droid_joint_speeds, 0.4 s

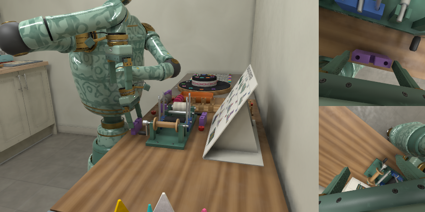R joints 99 76 -77 128 -125 126 -56, 363 -331 260, 0 0 -100, -90 43 0, 110. L joints 64 -18 -96 92 96 -130 -7, 272 -146 48, 20 7 -98, 30 -95 -1, 102. Torso joints 320. Base. Camera 883 -932 424, -50 81 -30, 85 52 -3

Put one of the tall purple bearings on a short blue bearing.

[0.00, 0.00, 0.00, 0.00, 0.00, 0.00, 0.00, 0.00, -0.01, 0.01, 0.00, -0.02, -0.03, 0.02, -0.03, 0.08, 0.000, 0.000, 0.000, 0.000]
